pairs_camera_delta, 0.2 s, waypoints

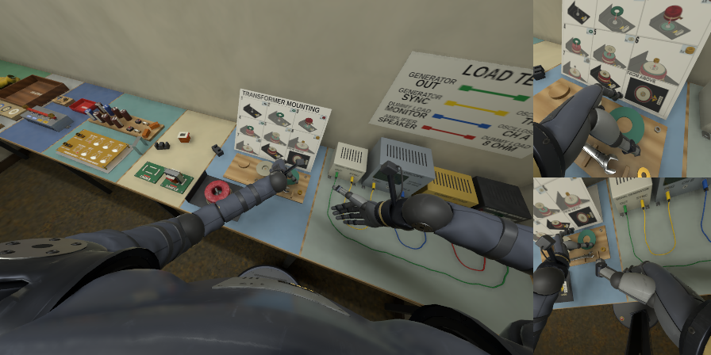R 196 109 531, -81 32 49, 49 -7 87, 30, tips 86 61 87, 21 106 124, 4 107 125, -13 107 121, -29 103 103. L 106 -28 813, 53 23 81, 42 77 -49, 96, tips 15 12 123, 24 -104 125, 6 -107 125, -10 -40 66, -21 -39 60. Base. Head 10 57. Camera 734, 0 -54 -84

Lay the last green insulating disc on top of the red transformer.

R: grip=-1 thumb thumb_x=+0 thumb_y=+0 thumb_z=+0 index index_x=+0 index_y=-1 index_z=+0 middle middle_x=+0 middle_y=+0 middle_z=+0 ring ring_x=+0 ring_y=+0 ring_z=+0 little little_x=+1 little_y=+1 little_z=-1 | L: position x=+1 y=+0 z=+0 rotation rx=-0.5 ry=-1.3 rz=+0.8 thumb thumb_x=+0 thumb_y=+0 thumb_z=+0 index index_x=+0 index_y=-2 index_z=-1 middle middle_x=+0 middle_y=+0 middle_z=+0 ring ring_x=+0 ring_y=+0 ring_z=+0 little little_x=+0 little_y=+0 little_z=+0 | base forward=+0 left=+0 turn_left=+0.0 | head pan=+0.0 tilt=-0.1
